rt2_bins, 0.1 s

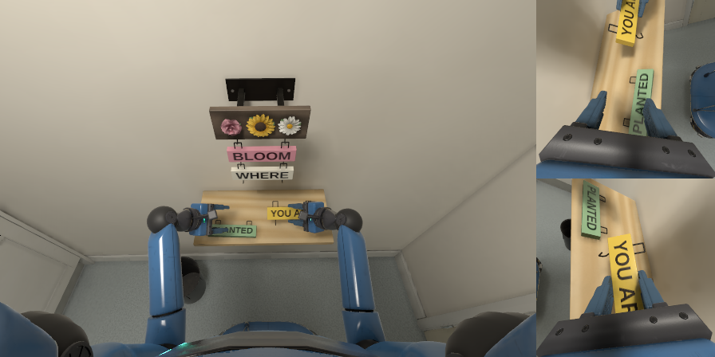R 505 -89 948, 47 61 -64, 80 2 60, 44. L 473 151 971, 41 -55 -73, -87 2 -50, 64. Base. Head 0 53. Camera 104 0 1679, 61 0 -79, 0 -100 0

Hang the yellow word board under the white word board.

0 123 131 133 129 114 128 161 128 131 124 128 143 129 81 128 128 128 128 128
